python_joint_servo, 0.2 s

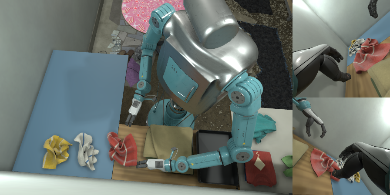R joints -3 24 -45 104 -47 -24 64, 391 -48 134, 52 25 -82, 74 36 57, 50, tips 15 14 125, 21 79 125, 4 79 126. L joints 14 40 -43 83 -32 6 69, 480 190 108, 44 -31 -84, -69 48 -54, 55, tips 15 -12 125, 21 -82 125, 4 -81 125. Torso joints 438. Base. Camera 532 244 1213, -26 -31 -92, -79 62 2
right.servo_j([-0.046, 0.420, -0.792, 1.822, -0.816, -0.415, 1.121])
right.gripper.move(0.050)
right.move_thumb(0.015, 0.014, 0.125)
right.move_index(0.021, 0.079, 0.125)
right.move_middle(0.004, 0.079, 0.126)
left.servo_j([0.238, 0.693, -0.759, 1.455, -0.560, 0.097, 1.212])
left.gripper.move(0.055)
left.move_thumb(0.015, -0.012, 0.125)
left.move_index(0.021, -0.082, 0.125)
left.move_middle(0.004, -0.081, 0.125)
torso.move(0.438)
base.move(0.000, 0.000, 0.000)

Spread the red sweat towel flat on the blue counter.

right.move_index(0.021, 0.079, 0.126)
left.servo_j([0.263, 0.671, -0.777, 1.437, -0.561, 0.090, 1.210])
